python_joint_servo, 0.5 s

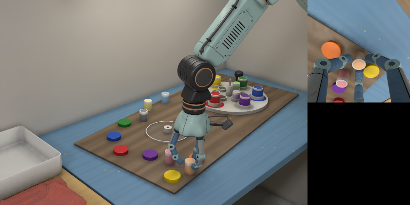R joints -55 38 97 -12 40 -29, 279 435 48, 0 1 -100, -5 100 1, 33, tips 0 -24 147, 21 12 147, -22 13 147. Torso joints 230. Base. Camera -218 1215 628, 57 -71 -41, -77 -63 1
arm.servo_j([-0.954, 0.655, 1.693, -0.214, 0.699, -0.512])
arm.gripper.move(0.033)
arm.move_thumb(0.000, -0.024, 0.147)
arm.move_index(0.021, 0.012, 0.147)
arm.move_middle(-0.022, 0.013, 0.147)
torso.move(0.230)
base.move(0.000, 0.000, 0.000)

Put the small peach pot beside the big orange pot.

arm.servo_j([-0.954, 0.658, 1.693, -0.215, 0.694, -0.511])
arm.gripper.move(0.010)
arm.move_thumb(0.000, -0.014, 0.144)
arm.move_index(0.011, 0.006, 0.144)
arm.move_middle(-0.011, 0.006, 0.143)
